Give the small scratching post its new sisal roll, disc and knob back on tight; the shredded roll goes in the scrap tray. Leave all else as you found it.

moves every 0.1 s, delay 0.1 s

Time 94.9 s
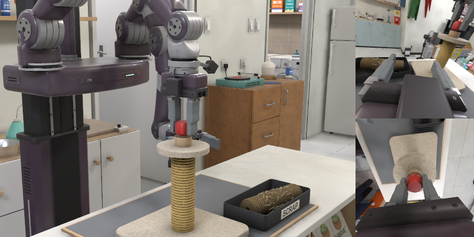C512 R503567504499600500574501432036e459468538 L519587553548500412412499452090e492519602

R499499501500557499500
R499499501500558499500
R499499501500558500500
R499499501500547500500
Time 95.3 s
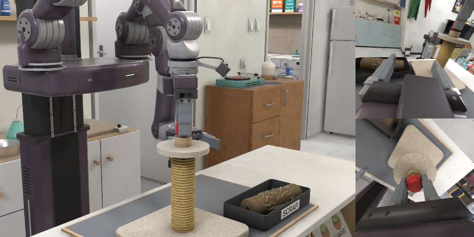C512 R503567504500600500499500400036e459468538 L519587553548500412412499452090e492519602

R499499501500525500500
hold
R499499501500501500500
hold
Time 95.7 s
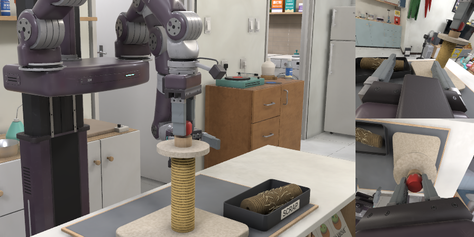C512 R503567504500600500457500410036e459468538 L519587553548500412412499452090e492519602

hold
R499499501500500500510
R499499501500500500509
hold
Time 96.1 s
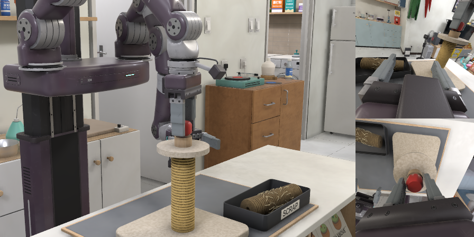C512 R503567504500600500457500410046e459468538 L519587553548500412412499452090e492519602

R500499501
R500499501500489500500
R500499501500468500500
R499499501499450500500
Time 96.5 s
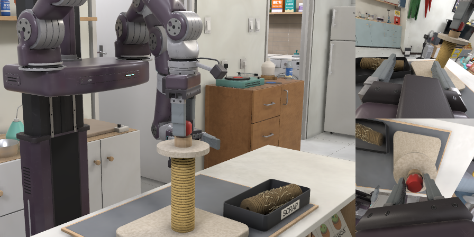C512 R503567504500600500468500405045e459468538 L519587553548500412412499452090e492519602

R499499501499443499500
R499499501500442500500
R499499501500442500500
R500499501500442500500
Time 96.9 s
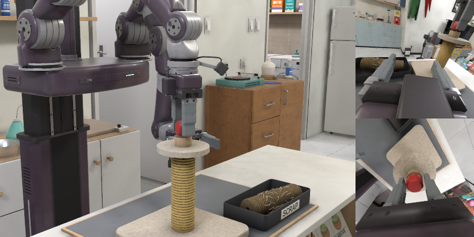C512 R503567504500600500547500411045e459468538 L519587553548500412412499452090e492519602

R500499501499443500500
R499499501499443500500
R499499501500442500500
R499499501500442500500
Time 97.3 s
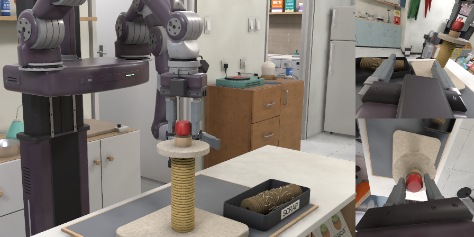C512 R503567504500600500597500475045e459468538 L519587553548500412412499452090e492519602

R499499501500442500500
R499499501500442500500
R499499501499442500500
R499499501499442499500
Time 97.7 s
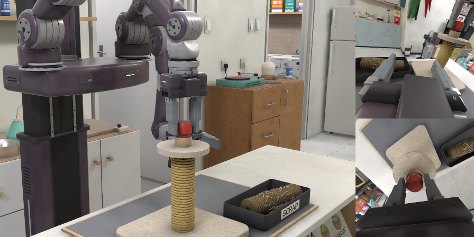C512 R503567504500600501583500555045e459468538 L519587553548500412412499452090e492519602

R500499501500442500500
R499499501500443500500
R500499501499443500500
R499499501499442500500
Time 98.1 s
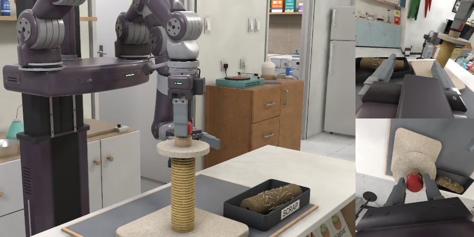C512 R503567504500600501515499599045e459468538 L519587553548500412412499452090e492519602

R499499501499442500500
R499499501499442500500
R500499501499443500500
R500499501500443500500
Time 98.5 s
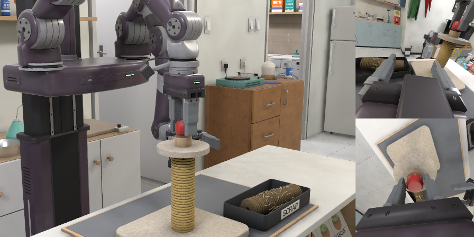C512 R503567504500600500436500577045e459468538 L519587553548500412412499452090e492519602

R499499501500442500500
R499499501500442499500
R499499501499442499500
R499499501499443500500
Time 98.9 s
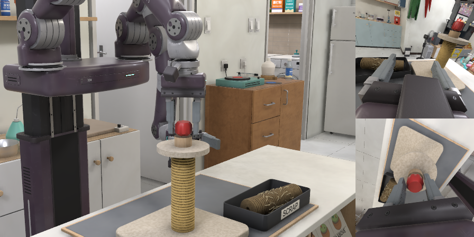C512 R503567504500600501400500504045e459469538 L519587553548500412412499452090e492519602

R499499501499442500500
R500499501500453500500
R500499501500475499500
hold
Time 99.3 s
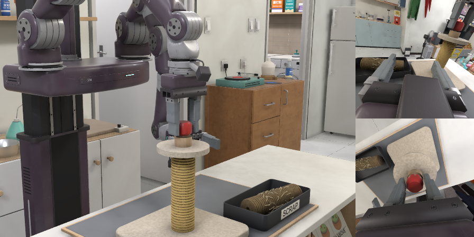C512 R503567504500600500423500437045e459469538 L519587553548500412412499452090e492519602

hold
R499498501500500500460
R499499501500500500460
R499499501500500500465
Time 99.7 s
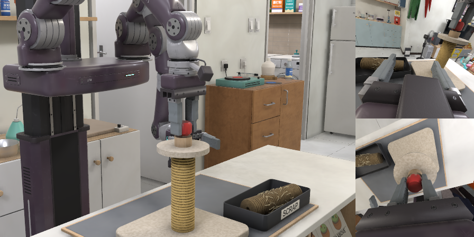C512 R503567504500600501424501435034e459468538 L519587553548500412412499452090e492519602

hold
R499499501500511500500
R499499501500533500500
R500499501500550500500
R500499501500556500500
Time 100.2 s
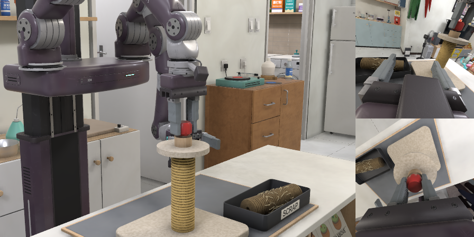C512 R503567504500600500412501452034e458468538 L519587553548500412412499452090e492519602

R500499501501557500500
R500499501501558500500
R500499501501558500500
R500499501500558501500
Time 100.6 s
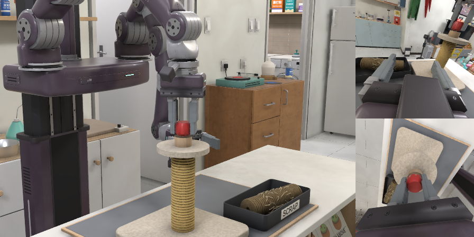C512 R503567504500600500405500532034e458468538 L519587553548500412412499452090e492519602

R500499501500558501500
R500499501501558500500
R500499501501558499500
R500499501501557500500
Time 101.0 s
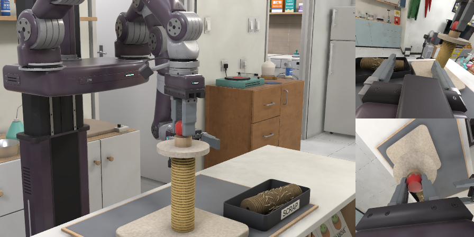C512 R503567504500600500461500592034e459469538 L519587553548500412412499452090e492519602

R500499501501557500500
R500499501501558500500
R500499501501559499500
R500499501501558499500
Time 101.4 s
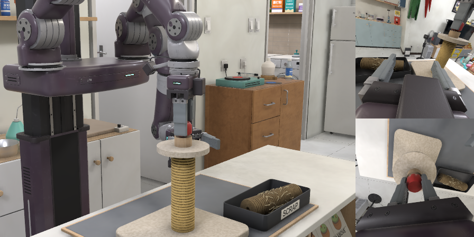C512 R503567504499600500541500591034e459469538 L519587553548500412412499452090e492519602

R500499501501558499500
R500499501501558499500
R500499501501558499500
R500499501501558499500
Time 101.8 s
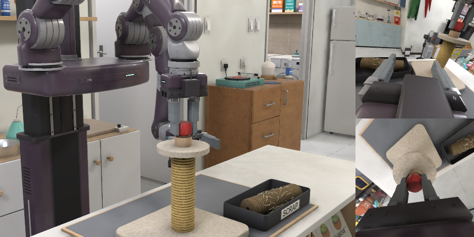C512 R503567504499600500595501530034e459469538 L519587553548500412412499452090e492519602

R500499501500558499500
R500499501500558499500
R500499501500557499500
R500499501500557499500
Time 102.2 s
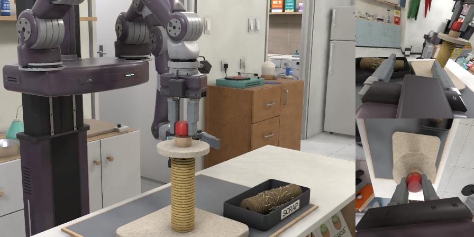C512 R503567504499600500586501449034e459469538 L519587553548500412412499452090e492519602

R500499501500558499500
R500499501500558499500
R500499501500558500500
R500499501501558500500
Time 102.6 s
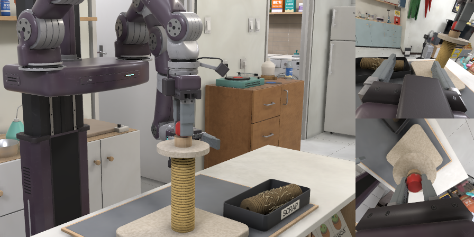C512 R503567504500600500509500400034e459469538 L519587553548500412412499452090e492519602

R500499501501547499500
R500499501500525499500
R500499501500508499500
hold
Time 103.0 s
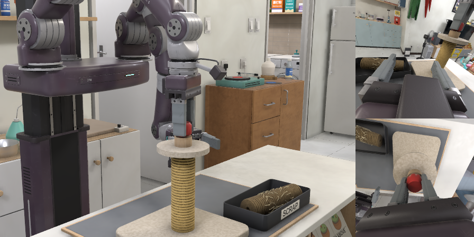C512 R503567504500600500458500409034e459469538 L519587553548500412412499452090e492519602

hold
R500499501501500499511
hold
hold
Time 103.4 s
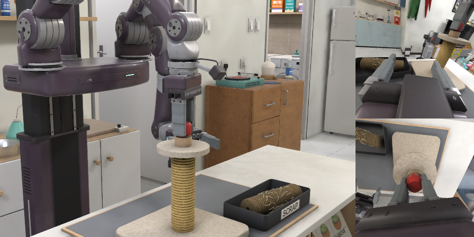C512 R503567504500600500457500410044e459469538 L519587553548500412412499452090e492519602

hold
R499499501499489500500
R499499501499467500500
R499499501499450500500
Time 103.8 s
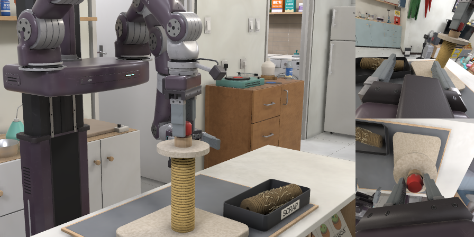C512 R503567504500600500462500408045e458469538 L519587553548500412412499452090e492519602

R499499501500443500500
R499499501500442500500
R499499501500442500500
R499499501499442500500
